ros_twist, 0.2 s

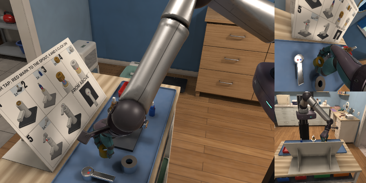R 614 141 65, 0 0 -100, 63 -78 0, 33, tips 15 23 124, 24 71 125, 6 71 125, -10 43 56, -22 42 51. Base. Camera 478 631 614, 7 -83 -56, -100 -8 0

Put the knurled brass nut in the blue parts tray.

twist: {linear: {x: 0.000, y: 0.001, z: -0.089}, angular: {x: 0.02, y: 0.03, z: -0.16}}
gripper: {position: 0.019}
thumb: {thumb_x: 0.000, thumb_y: 0.000, thumb_z: 0.000}
index: {index_x: 0.000, index_y: 0.000, index_z: 0.000}
middle: {middle_x: 0.000, middle_y: 0.000, middle_z: 0.000}
ring: {ring_x: 0.000, ring_y: 0.000, ring_z: 0.000}
little: {little_x: 0.000, little_y: 0.000, little_z: 0.000}
cmd_vel: {linear: {x: 0.000, y: 0.000}, angular: {z: 0.00}}
